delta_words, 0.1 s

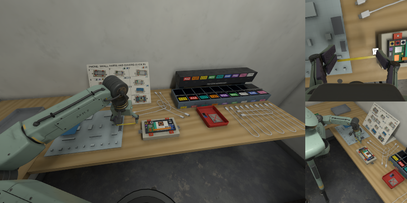R -140 440 388, -3 98 21, 100 3 0, 99. Base. Camera 518, 0 62 79, 100 0 0

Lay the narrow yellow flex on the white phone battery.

R right 51 up 1 away 3 tipaway 0 close 4
